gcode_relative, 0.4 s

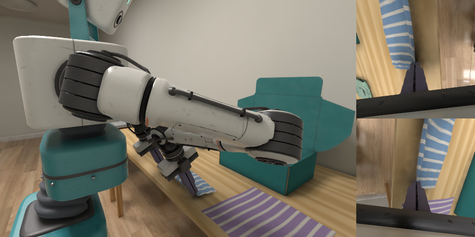R 355 -95 29, 44 1 -90, 90 2 44, 2. L 351 128 29, 44 1 -90, -90 -3 -44, 2. Base. Camera 3 -558 405, 52 83 -20, 85 -53 0

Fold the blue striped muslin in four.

T1 G91 G1 X-2.9 Y-0.3 Z-2.4 A0.2 B-0.1 C0.0 S0.0
T2 G91 G1 X-2.6 Y0.3 Z-2.2 A0.0 B0.0 C0.0 S4.1
